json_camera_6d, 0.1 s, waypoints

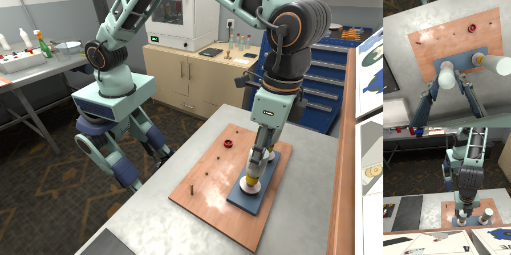R 164 68 457, 2 78 63, 55 -53 64, 45. Camera 517, -2 -78 -63
{"arm": {"position": [0.164, 0.068, 0.457], "rotation": [-0.832, -0.333, 0.444, 0.554, -0.531, 0.641], "gripper": 0.045}}

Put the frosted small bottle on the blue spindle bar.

{"arm": {"position": [0.164, 0.068, 0.457], "rotation": [-0.832, -0.331, 0.446, 0.554, -0.535, 0.638], "gripper": 0.060}}
